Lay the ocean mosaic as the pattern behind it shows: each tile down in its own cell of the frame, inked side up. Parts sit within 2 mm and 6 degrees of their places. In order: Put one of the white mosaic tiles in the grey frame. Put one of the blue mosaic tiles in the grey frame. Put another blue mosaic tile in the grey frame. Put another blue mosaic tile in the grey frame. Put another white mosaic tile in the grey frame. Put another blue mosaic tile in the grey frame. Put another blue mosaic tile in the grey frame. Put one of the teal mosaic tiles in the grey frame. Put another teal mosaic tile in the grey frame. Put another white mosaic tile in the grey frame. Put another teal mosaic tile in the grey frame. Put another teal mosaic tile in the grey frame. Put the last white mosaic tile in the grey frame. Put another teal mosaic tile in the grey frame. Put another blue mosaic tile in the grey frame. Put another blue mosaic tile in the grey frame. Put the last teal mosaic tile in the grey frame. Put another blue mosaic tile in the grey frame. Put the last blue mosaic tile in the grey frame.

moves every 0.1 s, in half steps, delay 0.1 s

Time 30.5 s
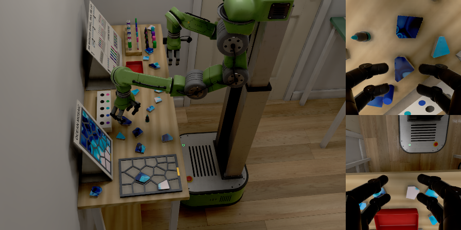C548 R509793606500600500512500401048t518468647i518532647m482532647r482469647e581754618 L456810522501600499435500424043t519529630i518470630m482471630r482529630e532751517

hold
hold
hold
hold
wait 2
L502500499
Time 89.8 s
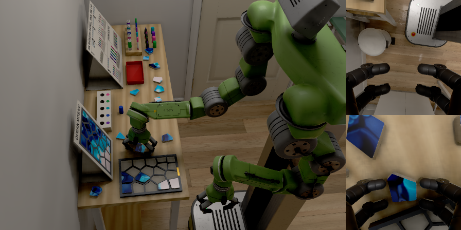C548 R475822483500600500596500472048t518467631i518532631m482532631r482467631e550756497 L549792401500600500597500522040t519528631i518472630m482472631r482528630e622755406

Ri500495500m500495500
Rt500506500i500495500m500495500r500505500
Ri500495500m500495500r500505500
Rt500499500i500500499m500499500r500505500
Rr500505500
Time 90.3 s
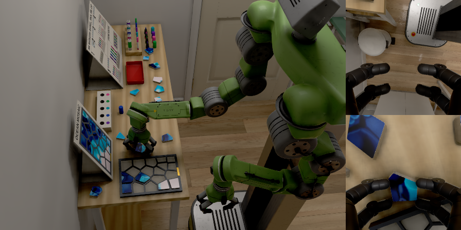C548 R475822483500600500596500472037t518473631i518526631m482526631r482475631e550756497 L549792401500600500597500522040t519528631i518472630m482472631r482528630e622755406

Ri500501500r500505500
Rt500502500i500497500m500497499r500503499
Rt500505498i500493498m500493497r500505497
Rr500505497
Rt500503499
R501502502t500504499i500493498m500492497r500507497
hold
Rt500505499i500492498m500491497r500508497
Rt500505498i500491497m500490496r500509496
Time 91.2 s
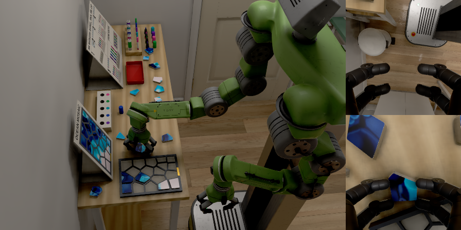C548 R475822483500600500596500472037t518473630i518526630m482526631r482477631e550756497 L549792401500600500597500522040t519528631i518472630m482472631r482528630e622755406

Rt500506498i500490497m500489496r500510496
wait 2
R501500502
R501496502
R501486502
R501474498t500504498i500493497m500492497r500507497
R503462479498494501500e498484494
R503454456500488500500e493478487 Le500500500
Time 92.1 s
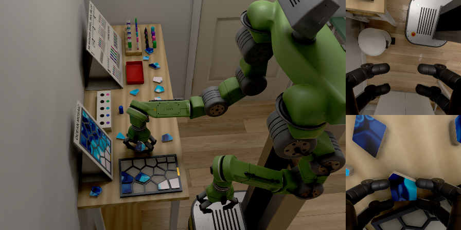C548 R475818481500600500596500473037t518473630i518526630m482526631r482477631e551754497 L549792401500600500597500522040t519528631i518472630m482472631r482528630e622755406

R502458429500482500500
R503468406500480500500
R503476394500480500500
R505482393500480500500
R505486393498478499500t500505498i500491496m500491496r500509496
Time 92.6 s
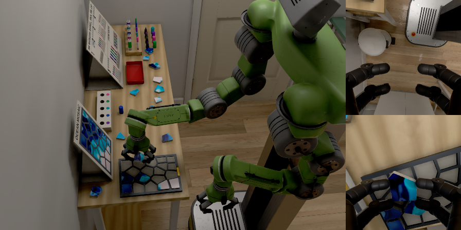C548 R475810458500600501600500490037t518473630i518526630m482526631r482477631e546750488 L549792401500600500598500522040t519528631i518472630m482472631r482528630e622755406

R504486398498480499500t500506498i500490496m500490496r500510496
R504488410498482501500m500489496
R504490427498486501500
R503492448498490501500
R504494466498492501500
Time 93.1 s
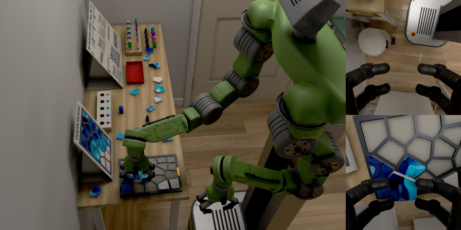C548 R476807436501600500600499505037t518473631i518526630m482525631r482477631e540746478 L549792401500600500598500522040t519528631i518472630m482472631r482528630e622755406

R502496483i500491497m500491497r500509497
Rt500505498i500493497m500492497r500507497
hold
hold
hold
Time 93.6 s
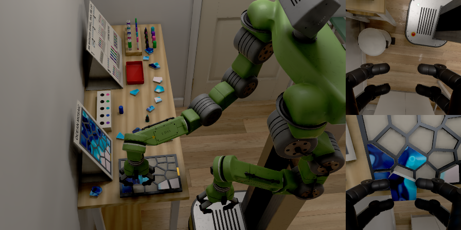C548 R476807433500600500600500507037t518473631i518526630m482525631r482477631e540746477 L549792401500600500597500522040t519528631i518472630m482472631r482528630e622755406

hold
R501498504
hold
hold
hold
R504512499501498502500
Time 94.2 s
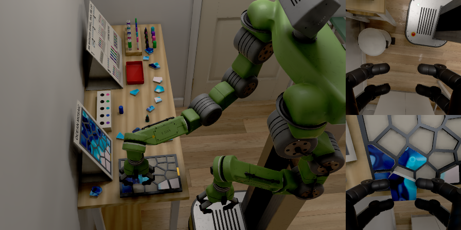C548 R476807434500600500600500507037t518473631i518526630m482525631r482477631e540746477 L549792401500600500597500522040t519528631i518472630m482472631r482528630e622755406

R505528497501496502500
R507538496500496500500
R505540497500496500500
R504536499i500491497m500491496r500509496
R502528501t500506498i500490496m500490496r500510496
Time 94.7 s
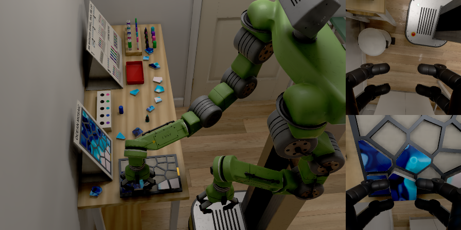C548 R477816433500600500600500510037t518473631i518526630m482525631r482477631e540748476 L549792401500600500598500522040t519528631i518472630m482472631r482528630e622755406

R500516500i500491496m500491496r500509496
R501510502t500505498i500493497m500492497r500507497
R502506501
R502506501t500503499i500495498m500494498r500506498
Rt500501499i500498499m500498499r500502499
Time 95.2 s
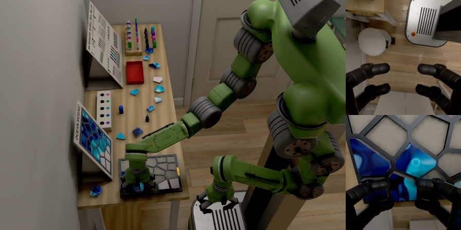C548 R476820433500600500600500510037t518473631i518526630m482526631r482477631e540749476 L549792401500600500598500522040t519528631i518472630m482472631r482528630e622755406

Rt500499500i500501500m500501500r500499500
Rt500498500r500498500
Rt500497500i500502500m500502500r500497500
Rt500496500i500503500m500503500r500496500
Rt500495501i500504500m500505500r500495501
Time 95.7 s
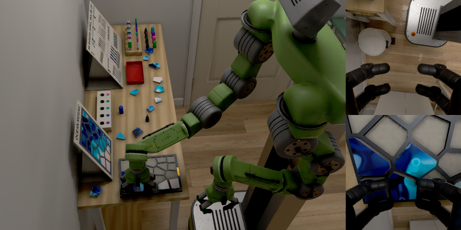C548 R476820433500600500600500510041t518471630i518528630m482527631r482475630e540749476 L549792401500600500597500522040t519528631i518472630m482472631r482528630e622755406

Rt500495501r500495501
Rt500496501m500502500r500495501
Rr500495501
hold
R502494501
R502486501
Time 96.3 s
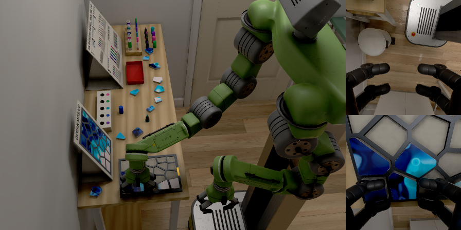C548 R477820433499600500600501510048t518466631i518530631m482531631r482471631e540749476 L549792401500600500597500522040t519528631i518472630m482472631r482528630e622755406

R501476502t500501500
R500468506500502500500i500501500m500501500r500498500
R497470530500510500500r500499499
R497476559500520500500t500501500i500501500
R495486586500528500500t500501500i500501500
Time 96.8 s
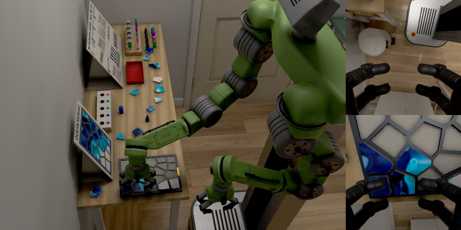C548 R476813437500600500600500505048t518467631i518531631m482531631r482468631e542749480 L549792401500600500598500522040t519528631i518472630m482472631r482528630e622755406

R493490601500532500500
R491494610501532498500
R491496610501534498500
R491496608502534499500
R493496607502534499500
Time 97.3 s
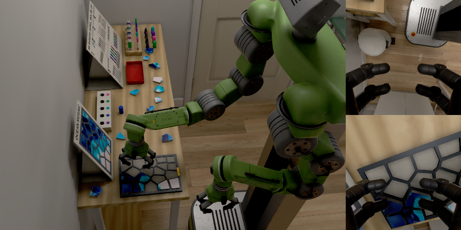C548 R474811463500600499597500476048t518467631i518532630m482532631r482468631e547752491 L549792401500600500597500522040t519528631i518472630m482472631r482528630e622755406

R493496607500534500500
R493496607500534500500
R491496608502534499500
R490496606502532499500
R493496593502528501500
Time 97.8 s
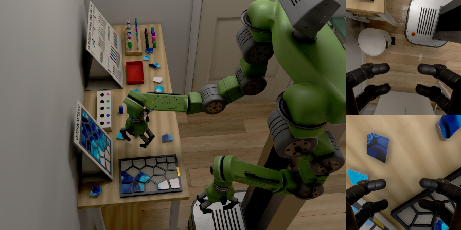C548 R472811492500600499585499447048t518467631i518532630m482532631r482468631e548753500 L549792401500600500597500522040t519528631i518472630m482472631r482528630e622755406

R494496574502524501500
R497496552502516499500
R499496535502510499500
R501498518502506499500
hold
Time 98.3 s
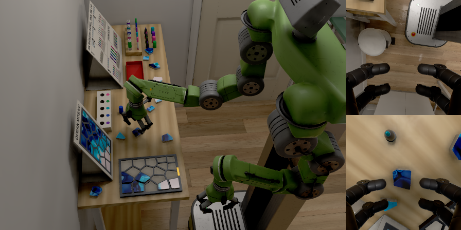C548 R470810507500600500575500434048t518467631i518532630m482532631r482468631e547753504 L549792401500600500597500522040t519528631i518472630m482472631r482528630e622755406

hold
hold
hold
hold
R503498497
hold
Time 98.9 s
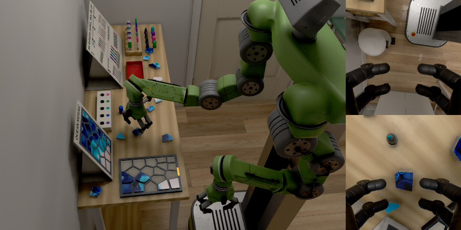C548 R470810508500600500575500434048t518467631i518532630m482532631r482468631e547753504 L549792401500600500598500522040t519528631i518472630m482472631r482528630e622755406

hold
hold
R500512500
R499526498501498502500
R499538498500496500500
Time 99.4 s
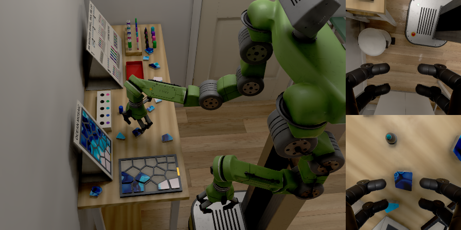C548 R470812507500600500575500434048t518467631i518532630m482532631r482468631e547753503 L549792401500600500598500522040t519528631i518472630m482472631r482528630e622755406

R499540498
R500538500
R502530499499500502500
R502520499
R502510501
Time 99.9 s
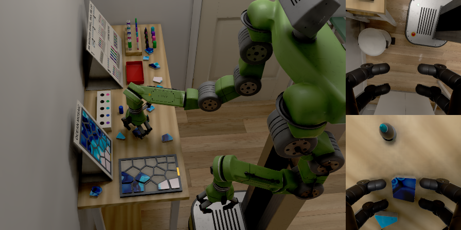C548 R470821507500600500576500435048t518467631i518532630m482532631r482468631e547755504 L549792401500600500598500522040t519528631i518472630m482472631r482528630e622755406

R502504501
hold
hold
Rt500503500i500497500m500498500r500503500
Rt500505500i500495500m500496500r500505500
Ri500495500r500505500
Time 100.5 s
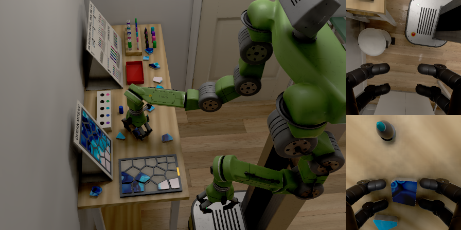C548 R470822507500600500576500435045t518469631i518531631m482531631r482469631e547756504 L549792401500600500597500522040t519528631i518472630m482472631r482528630e622755406

Rt500505500i500495500m500494500r500505500
Rt500505500i500495500m500494500r500505500
Ri500495500m500494500r500505500
Rt500498499i500501500m500499499r500505500
Rt500499499i500498499m500498499r500501500
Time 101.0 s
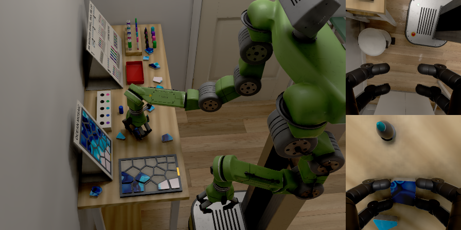C548 R470822507500600500576500435036t518474631i518526631m482525632r482476631e547756504 L549792401500600500598500522040t519528631i518472630m482472631r482528630e622755406

Rt500502498i500494497m500494497r500504498
Rt500503499r500505498
Rm500494498r500505498
Ri500496499
R502498499t500503499i500495499m500494498r500506497
R502494499t500504499i500494499r500507497
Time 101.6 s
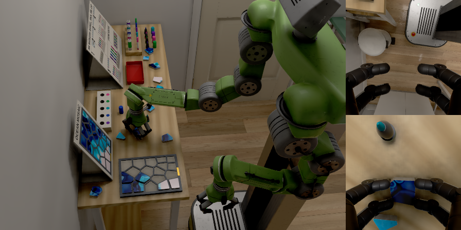C548 R470822507500600500576500435034t518474630i518524630m482523630r482476631e547756504 L549792401500600500598500522040t519528631i518472630m482472631r482528630e622755406

R502486499i500493498m500493497r500508496
R501474498502504499500i500494498m500494498r500507497
R500462484502518499500
R501456463500538500500
R502462437500554500500t500504498m500493498
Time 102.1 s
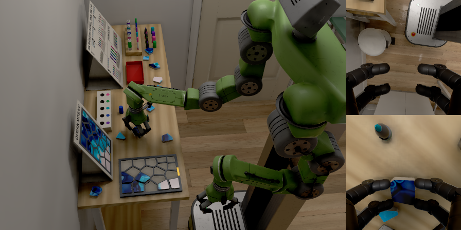C548 R470815503500600500566500425034t518474630i518524630m482523630r482476631e547755502 L549792401500600500597500522040t519528631i518472630m482472631r482528630e622755406

R501470417500562500500i500493497m500492497r500508497
R501478407500566500500t500505498i500492497m500491497r500509496
R501484407498568501500i500491496m500491496
R501488407498568501500r500510496
R501488407498566499500
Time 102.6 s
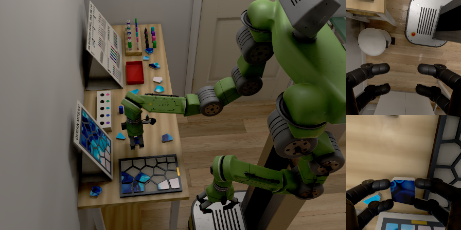C548 R470810480500600501512501401034t518474630i518524630m482523631r482476631e545755495 L549792401500600500598500522040t519528631i518472630m482472631r482528630e622755406

R500488405498566501500
R501490407498566501500
R502490421498558501500
R502490435498546501500
R502492454498534501500
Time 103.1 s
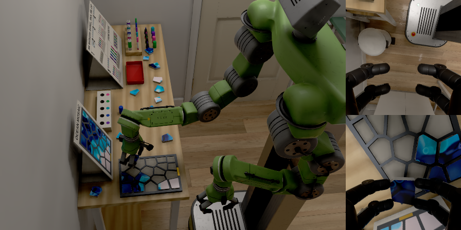C548 R469808458500600501460501409034t518474630i518524630m482523631r482476631e540753487 L549792401500600500598500522040t519528631i518472630m482472631r482528630e622755406

R502494468498522501500
R502496485498512501500
Ri500493497m500492497r500508497
Rt500504498i500494498m500494498r500507497
hold
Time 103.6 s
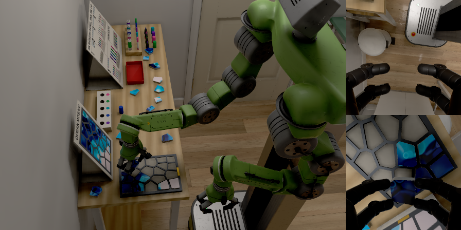C548 R469807453500600500450500414034t518474630i518524630m482523631r482476631e539753485 L549792401500600500597500522040t519528631i518472630m482472631r482528630e622755406

hold
hold
R501500502
R501500504
hold
hold
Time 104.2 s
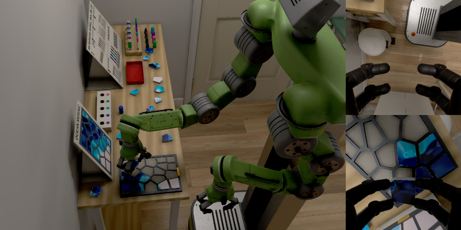C548 R469807454500600500450500413034t518474630i518524631m482523631r482476630e539753485 L549792401500600500597500522040t519528631i518472630m482472631r482528630e622755406

hold
R502512499500502500500
R501526498500504500500
R502538499500506500500
R502540499
R502536501
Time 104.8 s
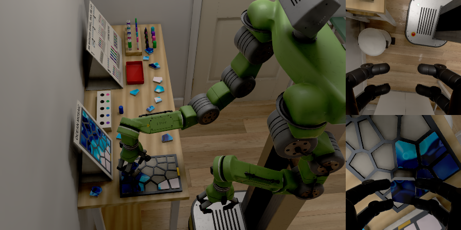C548 R469813453500600500447500415034t518474630i518524631m482523631r482476630e539754485 L549792401500600500598500522040t519528631i518472630m482472631r482528630e622755406

R502526501501502502500i500492496m500492496r500508497
R502518501i500493497m500493497r500507498
R502510499i500494497r500506498
R500506500
R501504502t500503499i500495498m500495498r500505498
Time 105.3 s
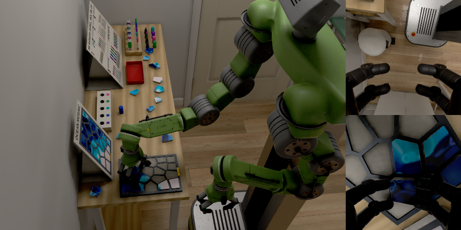C548 R469819453500600500446500416034t518474630i518524630m482523631r482476631e540755485 L549792401500600500598500522040t519528631i518472630m482472631r482528630e622755406

R502502501t500501500i500498500m500498500r500502500
Rt500499500i500501500m500501500r500499500
Rt500498500i500502500m500502500
R501500502t500497500i500503500m500503500r500497500
Rt500497500i500503500m500503500r500497500
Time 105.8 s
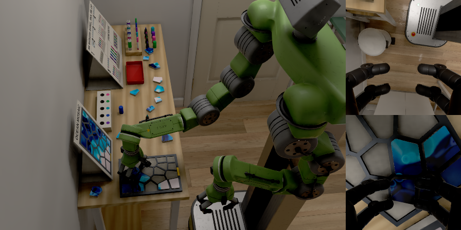C548 R469820453500600500446500416036t518473630i518525630m482524630r482475631e540755485 L549792401500600500597500522040t519528631i518472630m482472631r482528630e622755406

Rt500497500i500505501m500505501r500496500
Ri500505501m500505501
Ri500505501m500505501
Rm500504501
Ri500503501m500504501
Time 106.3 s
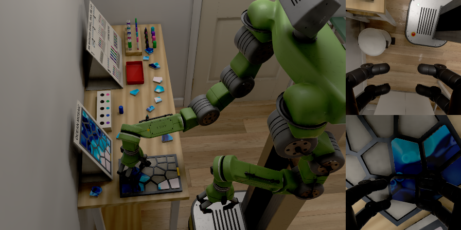C548 R469820453500600500446500416044t518469630i518529630m482529630r482471631e540755485 L549792401500600500598500522040t519528631i518472630m482472631r482528630e622755406

R502494499
R502486499
R502474499m500501500r500499500
R500468506500498500500t500498500i500501500m500501500r500497500
R492470527500494500500t500499500
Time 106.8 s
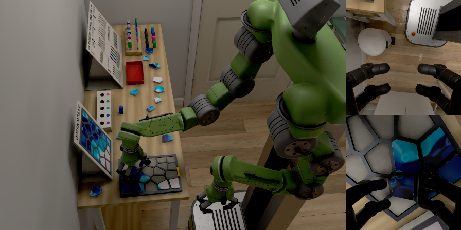C548 R469815453499600500447500415047t518469630i518531631m482531631r482470631e540755485 L549792401500600500597500522040t519528631i518472630m482472631r482528630e622755406

R483478554500490500500
R475484577499486498500
R467488589499484498500
R465492596502484499500
R465492598502484501500
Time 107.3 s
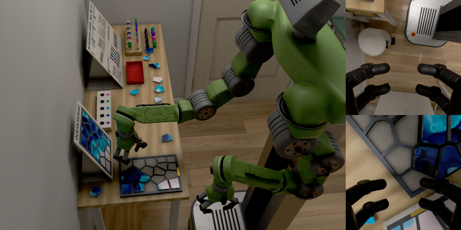C548 R462811473500600500458500409048t518468630i518532631m482532631r482468631e537753492 L549792401500600500597500522040t519528631i518472630m482472631r482528630e622755406

R465492596501484502500
R466494593500484500500
R472494582502484499500
R478494566502488501500
R485496547502492501500
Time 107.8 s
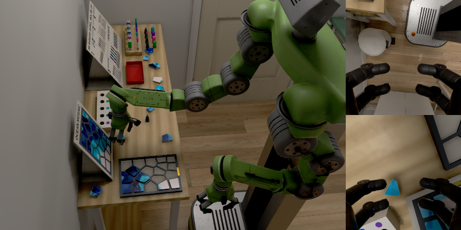C548 R454810495500600500471500404048t518468630i518532631m482532631r482468631e531750500 L549792401500600500597500522040t519528631i518472630m482472631r482528630e622755406

R490496534500494500500
R496498516
R499498504
hold
hold
hold
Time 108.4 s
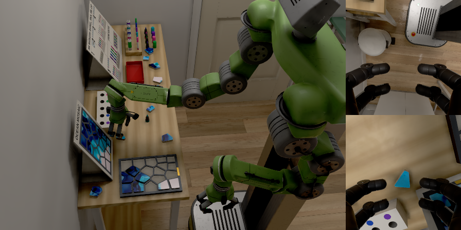C548 R452810500500600500473500404048t518468630i518532631m482532631r482468631e529749501 L549792401500600500598500522040t519528631i518472630m482472631r482528630e622755406

hold
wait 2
R501512498
R501526498501498502500
R501538498
R500540500
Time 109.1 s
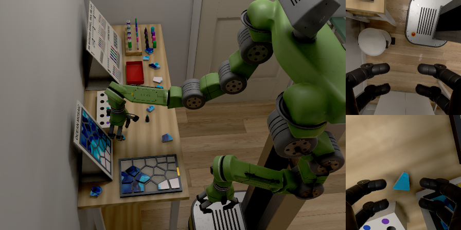C548 R452815499500600500474500403048t518468630i518532631m482532631r482468631e529750501 L549792401500600500598500522040t519528631i518472630m482472631r482528630e622755406

R500538500
R502530501
R504520501
R502510499
hold
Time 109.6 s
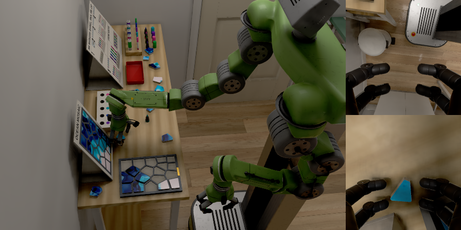C548 R452822499500600500474500403048t518468630i518532631m482532631r482468631e529751501 L549792401500600500598500522040t519528631i518472630m482472631r482528630e622755406

hold
hold
Rt500505500i500496499m500495499r500505499
Rr500505499
Rt500504500i500495500r500505500
Rt500505500i500495500m500495500r500505500
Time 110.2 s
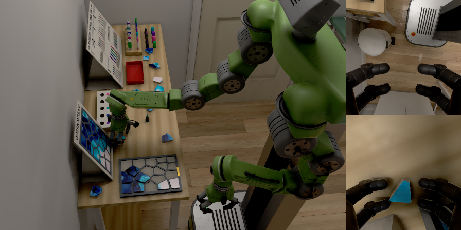C548 R452822499500600500474500403040t518472630i518529630m482528630r482472630e529751501 L549792401500600500598500522040t519528631i518472630m482472631r482528630e622755406

Ri500495500m500495500r500504500
Ri500495500m500495500r500505500
Rt500502500i500495500m500495500r500505500
Rt500502500i500495500m500495500r500505500
Rt500503500i500495500m500495500r500505500
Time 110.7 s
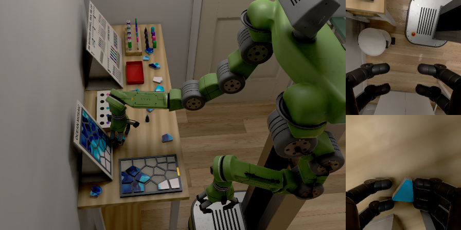C548 R452822499500600500474500403028t518477631i518521630m482521630r482479630e529751501 L549792401500600500598500522040t519528631i518472630m482472631r482528630e622755406

Rt500503500i500495500m500495500r500505500
Rt500504500i500495500m500495500r500505500
Rt500504500i500495500m500495500r500505500
Rt500504500i500495500m500495500r500505500
Rt500504500i500495500m500495500r500505500
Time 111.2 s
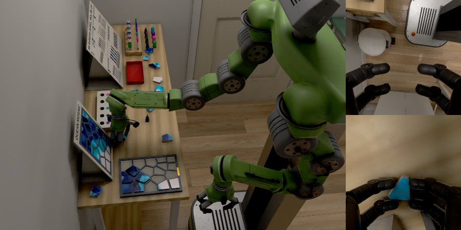C548 R452822499500600500474500403016t518483631i518514631m482514630r482486630e529751501 L549792401500600500597500522040t519528631i518472630m482472631r482528630e622755406

Rt500499500i500500499m500500499r500505500
Ri500501499m500500499r500505500
Rr500505500
Rr500505500
Rt500504499i500498499m500498499r500501499
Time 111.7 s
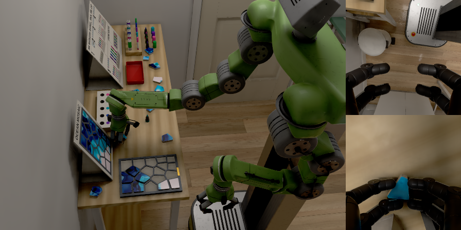C548 R452822499500600500474500403016t518482631i518514630m482513630r482493630e529751501 L549792401500600500598500522040t519528631i518472630m482472631r482528630e622755406

Rt500506498i500494498m500495498r500503498
Ri500495498r500501498
Ri500494498r500502499
R501500502t500505498i500494497m500497499r500502499
R501500502502498499500i500493497m500497499r500503499
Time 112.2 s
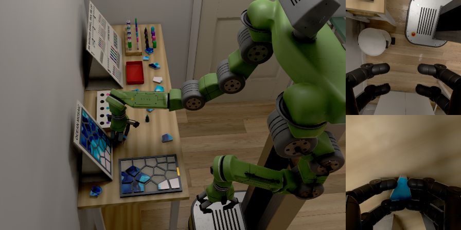C548 R452822499500600500474500403013t518484631i518513630m482510629r482496629e529751501 L549792401500600500598500522040t519528631i518472630m482472631r482528630e622755406

hold
R502500499500500500500t500505497i500492496m500497498r500503498
Rm500496498
Rt500506497i500491496r500504498
Rt500506496i500490495m500495497r500505497
hold
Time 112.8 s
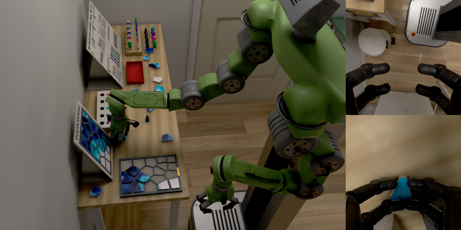C548 R452822499500600500475500403013t518484631i518514630m482508628r482496628e529751501 L549792401500600500598500522040t519528631i518472630m482472631r482528630e622755406

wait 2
Rt500503499i500495498m500498499r500502499
R502500499498500501500t500501500i500499500m500499500r500501500
R502494499t500499500i500501500m500501500r500499500
R502486501t500498500i500502500m500502500r500498500
R501472502t500497500i500503500m500502500r500497500
R502462499t500494500i500507500m500508501r500488501
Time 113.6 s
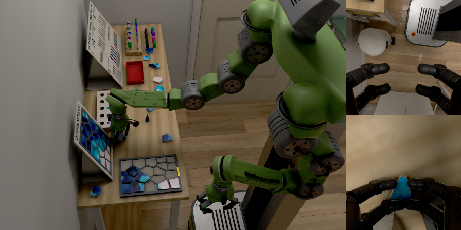C548 R452820500500600500475500403016t518483631i518515630m482510629r482495629e529751501 L549792401500600500598500522040t519528631i518472630m482472631r482528630e622755406

R502456499t500490500i500512500m500514501r500482501
R502458499t500487502i500516501m500518502r500478502
R502468499t500490500m500515501r500483501
R502478499t500495501i500506500
R502488499t500498500
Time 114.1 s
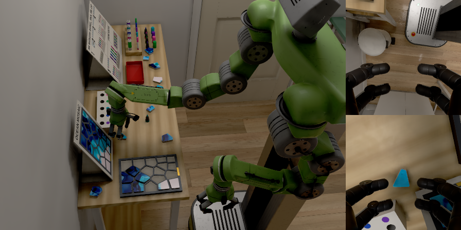C548 R452811499499600500475499403047t518468632i518531631m482529630r482471630e529750501 L549792401500600500597500522040t519528631i518472630m482472631r482528630e622755406

hold
Rt500501499
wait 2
R504498501
R505498503
hold
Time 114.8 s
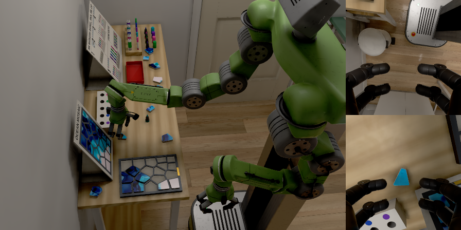C548 R452810500500600500475500403047t518468631i518531631m482532630r482468630e530750501 L549792401500600500598500522040t519528631i518472630m482472631r482528630e622755406

R502500501501500498500
hold
R502498499500500500500
hold
hold
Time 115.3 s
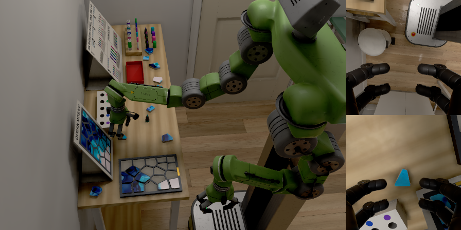C548 R452810500501600500475500403047t518468631i518531631m482532630r482468630e529749501 L549792401500600500598500522040t519528631i518472630m482472631r482528630e622755406

R504512499500504500500i500499500
R504528499500510500500t500502500i500496499m500496499r500504499
R504538499501512502500t500501499i500499500m500499500r500501500
R504542501501510502500t500501499i500497499m500497499r500503499
R504538501i500501501m500501501r500499501
